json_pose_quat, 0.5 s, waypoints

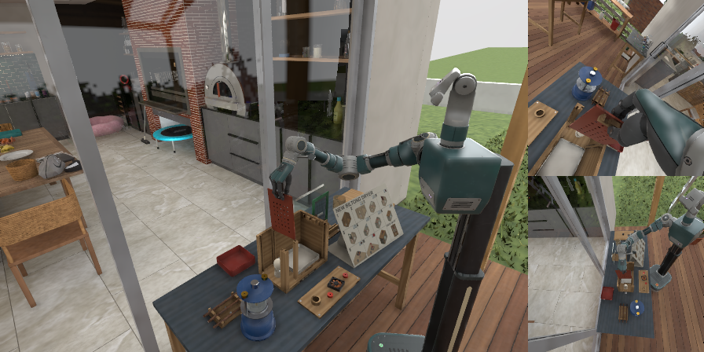R 635 -73 1183, -2 4 -100, 66 75 1, 9, tips 14 33 124, 23 57 126, 6 57 126, -10 43 56, -22 41 51. Base. Camera 551 1032 1803, 13 -89 -43, -99 -12 -5
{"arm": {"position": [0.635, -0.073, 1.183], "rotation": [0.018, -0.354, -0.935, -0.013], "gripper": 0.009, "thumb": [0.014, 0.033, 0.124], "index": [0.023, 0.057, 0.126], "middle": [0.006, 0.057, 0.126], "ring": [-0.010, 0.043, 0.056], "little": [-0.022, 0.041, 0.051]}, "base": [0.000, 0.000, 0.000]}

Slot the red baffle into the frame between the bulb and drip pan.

{"arm": {"position": [0.635, -0.074, 1.175], "gripper": 0.000, "thumb": [0.017, 0.053, 0.117], "index": [0.021, 0.045, 0.122], "middle": [0.005, 0.049, 0.121], "ring": [-0.011, 0.042, 0.056]}}
